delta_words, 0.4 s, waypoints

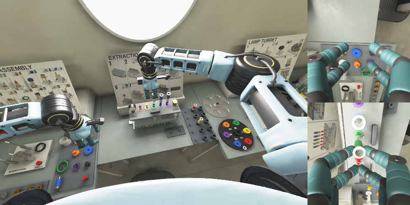R -17 469 372, 0 100 0, 19 0 -98, 7, tips 19 -11 129, 19 12 130, -19 4 128, -19 -5 128. L -265 499 168, 0 100 0, 21 0 -98, 32, tips 19 24 131, 19 -24 131, -19 -24 131, -19 23 131. Base. Head -5 55. Camera 718, 0 82 57, 100 0 0

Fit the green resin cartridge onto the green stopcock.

R left 1 down 10 away 1 tipnear 2 close 7t499525486i501460469m500468474r500533474 L right 0 close 1t500499499i500499500m500500500r500500500 B500500500 E499500
